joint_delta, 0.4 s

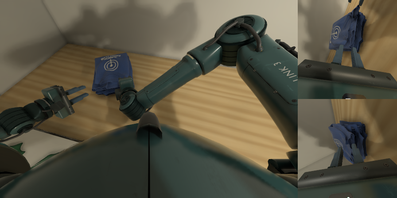R joints 93 -2 -119 110 -163 81 31, 450 107 106, 85 29 -44, -44 -9 -90, 27. L joints -48 70 19 132 -146 9 -46, 409 280 106, 81 -46 -36, -45 -9 -89, 24. Torso joints 342. Base. Head 0 54. Camera 102 0 479, 58 0 -81, 0 -100 0

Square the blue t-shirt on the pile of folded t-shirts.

R502501502513502512502500 L453500543506509490494500 B500500500
